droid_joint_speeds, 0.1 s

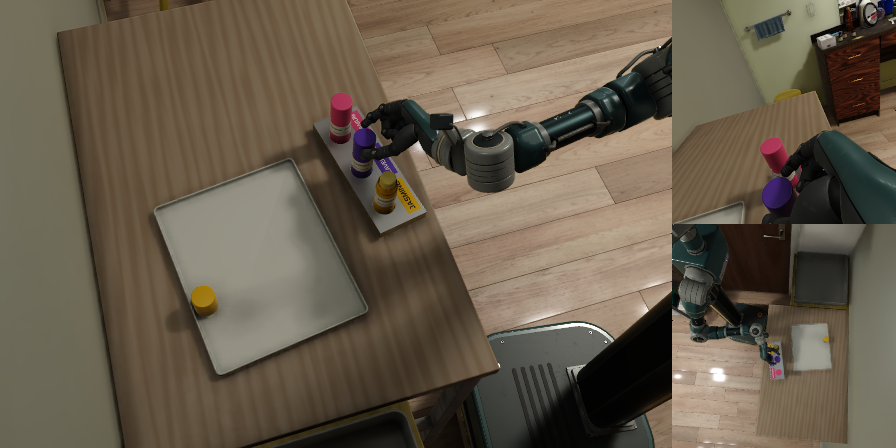R joints -18 23 -10 113 -43 -72 147, 438 -342 938, 81 -14 -57, -17 -99 0, 28, tips 15 18 124, 15 77 126, 6 44 73, -10 41 64, -22 40 57. Torso joints 861. Camera 615 297 1896, -9 -45 -89, -99 16 2

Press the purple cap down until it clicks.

[-0.02, 0.01, 0.05, 0.16, 0.06, -0.08, -0.12, 0.71, 0.000, 0.000, 0.000, 0.000, 0.000, 0.000, 0.000, 0.000, 0.000, 0.000, 0.000, 0.000, 0.000, 0.000, 0.000, 0.000]
